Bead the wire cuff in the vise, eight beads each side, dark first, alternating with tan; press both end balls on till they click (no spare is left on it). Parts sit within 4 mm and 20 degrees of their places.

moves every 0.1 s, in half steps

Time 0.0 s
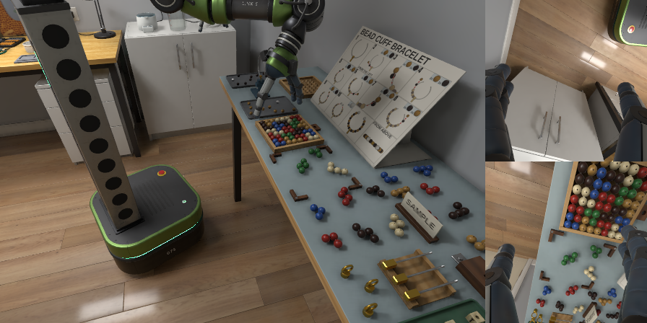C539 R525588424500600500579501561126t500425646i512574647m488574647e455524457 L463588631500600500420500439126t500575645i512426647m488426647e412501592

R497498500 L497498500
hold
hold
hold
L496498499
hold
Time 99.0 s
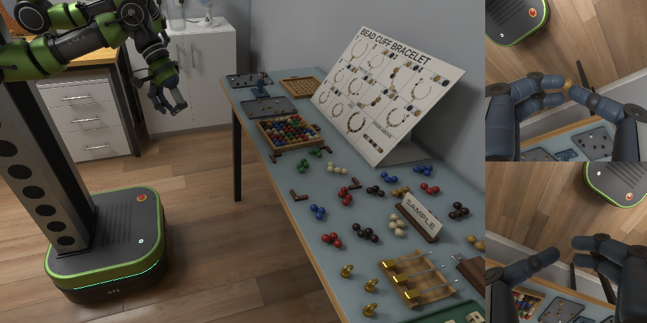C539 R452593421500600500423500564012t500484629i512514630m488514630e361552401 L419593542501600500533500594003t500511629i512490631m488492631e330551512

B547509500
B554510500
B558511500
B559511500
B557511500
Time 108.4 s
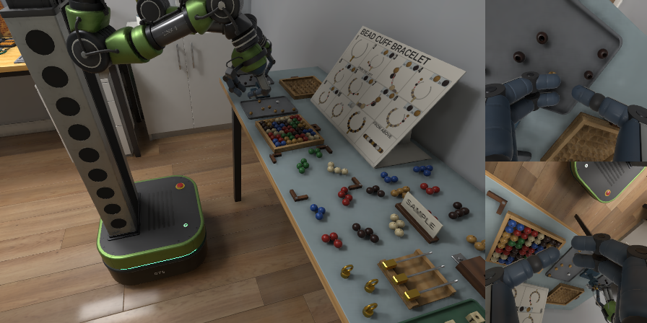C539 R502584429493597525414481547012t500484629i512514630m488514630e409553431 L523619550511599508575487565012t500515629i512485631m488486631e419550536

L500506497501500499500
L500502494
L501502493
L500502492
L501502490
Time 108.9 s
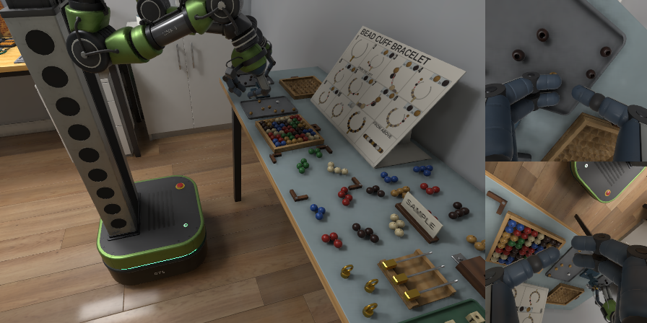C539 R502584429493597525414481547012t500484629i512514630m488514630e409553431 L524620549511599509574486565012t500515629i512486630m488486631e420550535

L501502490
L501500490
L501502490
L501502490
L501500490i500497502
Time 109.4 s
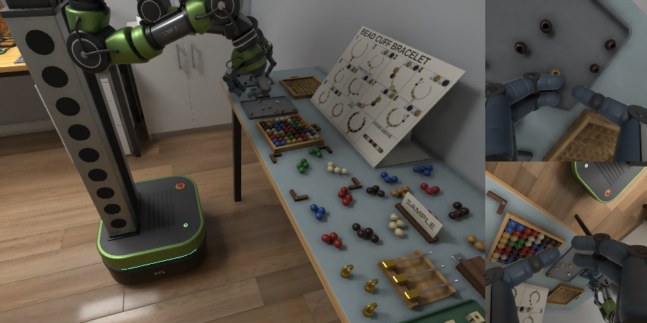C539 R502584429493597525414481547012t500484629i512514630m488514630e409553431 L524620547511599509574486565011t500515629i512487629m488486631e420550535

L501498490
L499494493
L497488497499500501500i500497502
L492486500496500504500
L487488501493500507500i500501500
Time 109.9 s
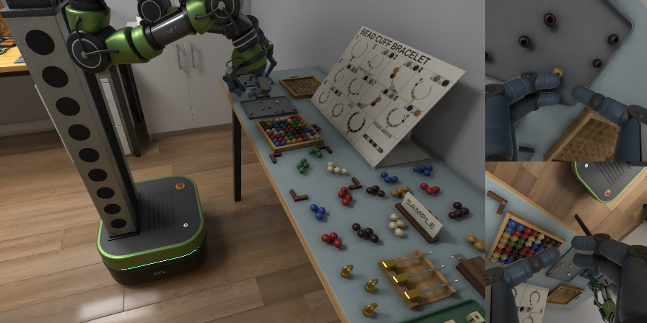C539 R502584429493597525414481547012t500484629i512514630m488514630e409553431 L524619546510599508575487565013t500515629i512484632m488486631e421550535

L482492501492500511500
L482494501490500513500i500502499
L483496503490500513500
L484496501490500510500
L486496503492500508500
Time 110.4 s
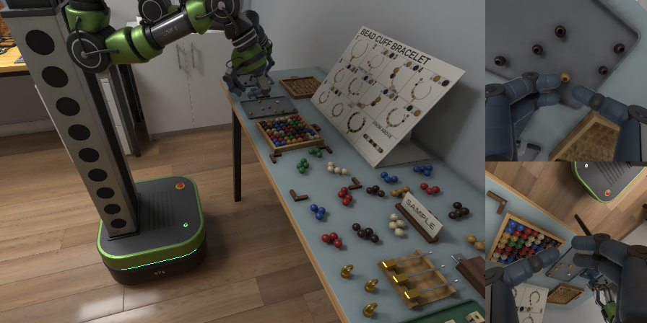C539 R502584429493597525414481547012t500484629i512514630m488514630e409553431 L521618546502600502575497566012t500515629i512486631m488486631e421550536

L487496501
L490498501496500504500
hold
hold
L497498500499500501500
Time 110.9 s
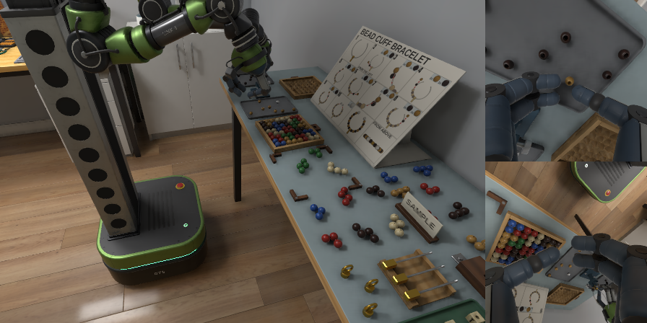C539 R502584429493597525414481547012t500484629i512514630m488514630e409553431 L519618546499600499575501566012t500515629i512486631m488486631e421550536

hold
hold
hold
L500502500
L503506500
L507510499
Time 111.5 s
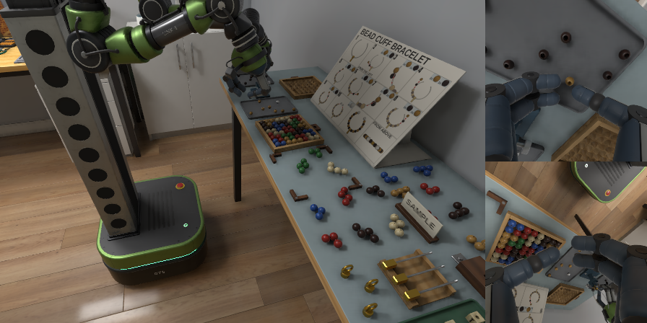C539 R502584429493597525414481547012t500484629i512514630m488514630e409553431 L520618546499600498575502566012t500515629i512486631m488486631e421550536

L508514497
L506518497
L503518500
L500516500
L499512501
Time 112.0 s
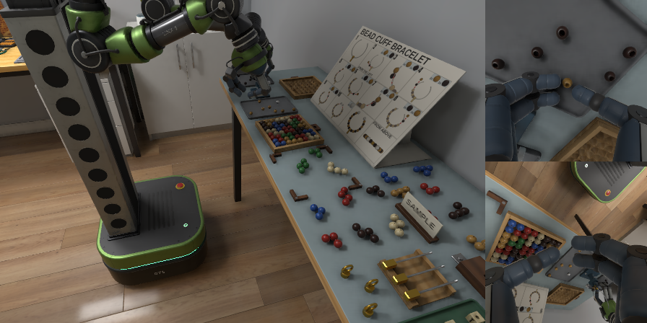C539 R502584429493597525414481547012t500484629i512514630m488514630e409553431 L521622546499600498575502566012t500515629i512486631m488486631e423549536

L497508500
L497506500
hold
hold
hold
Lt500495500i500505500m500505500
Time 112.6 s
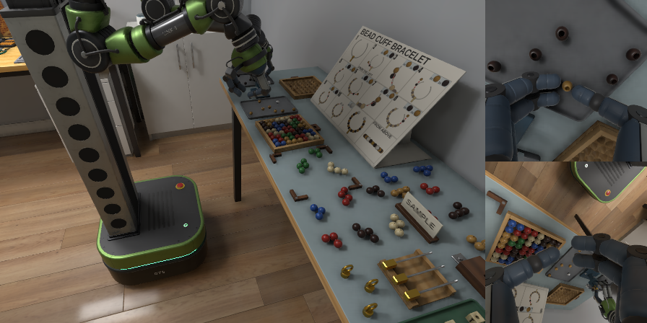C539 R502584429493597525414481547012t500484629i512514630m488514630e409553431 L521623546499600498575502566012t500515629i512486631m488486631e423549536

hold
Lt500495500i500505500m500505500
Lt500500501i500501500m500505500
Lt500501500m500505500
L500500500t500499500i500502499m500500499
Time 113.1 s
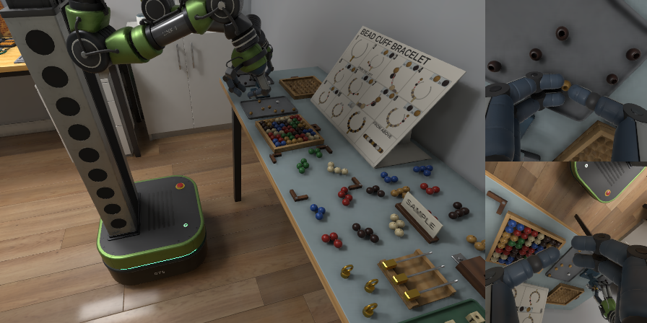C539 R502584429493597525414481547012t500484629i512514630m488514630e409553431 L521623546499600498575502566003t500511630i512489632m488493631e423549536

hold
Lm500498500
L499496501
L497488500
L497474500499500499500t500499499
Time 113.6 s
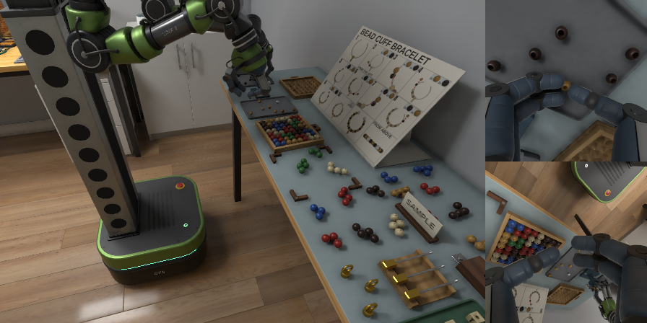C539 R502584429493597525414481547012t500484629i512514630m488514630e409553431 L521623546499600498575502566003t500511630i512489631m488491630e424549536

L499456499496500499500
L499438496487498496500
L499424490477496494500
L497412486467494493500
L496406482459494493500
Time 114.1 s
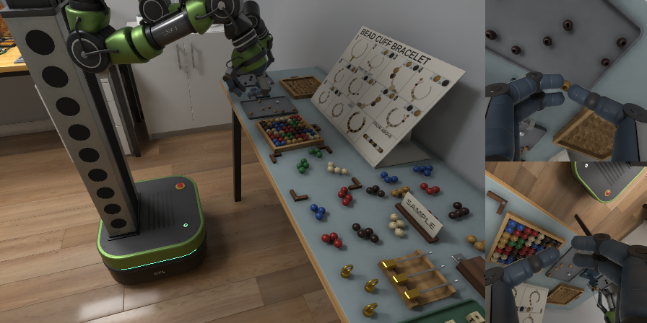C539 R502584429493597525414481547012t500484629i512514630m488514630e409553431 L521611544502599488574506567003t500510629i512489631m488491631e420550537

L497402477453494493500
L496404473451494493500
L496408467451494493500
L494416460451494493500
L493424453449494494500
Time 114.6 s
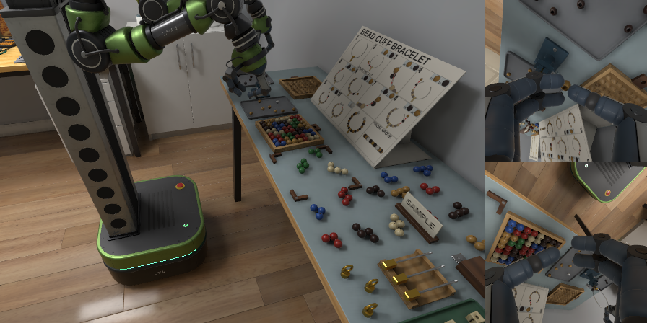C539 R502584429493597525414481547012t500484629i512514630m488514630e409553431 L521592538509590457572524565003t500510629i512489631m488491631e419551539

L489434446451494496500
L489448443452496497500
L489464441455496497500
L493480442459496499500
L497494441465498499500
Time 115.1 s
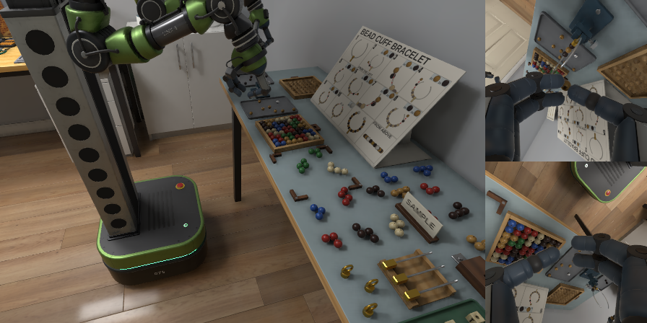C539 R502584429493597525414481547012t500484629i512514630m488514630e409553431 L519581526513571431571542557003t500510629i512489631m488491631e416551540

L500506443470498499500
L501514448477498497500
L501518459484500499500
L501514470490500499500
L500510483
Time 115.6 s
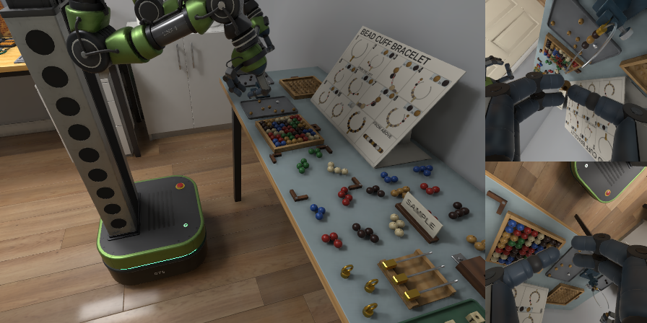C539 R502584429493597525414481547012t500484629i512514630m488514630e409553431 L520583515514560421571550550003t500510629i512489631m488491631e415551539

hold
hold
L499498499
hold
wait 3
L499502499
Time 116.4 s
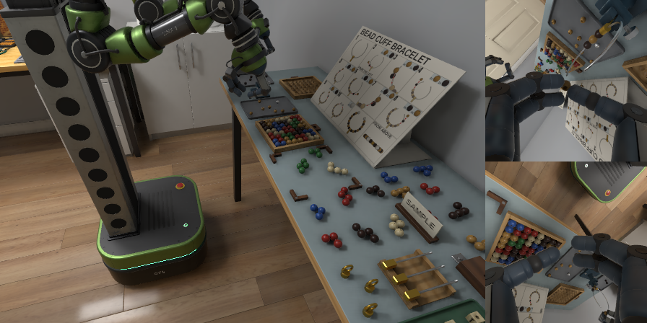C539 R502584429493597525414481547012t500484629i512514630m488514630e409553431 L520584514514559420571551550003t500510629i512489631m488491631e415552539

L499504496
L499506493
L500506492
L500508489
L500508489
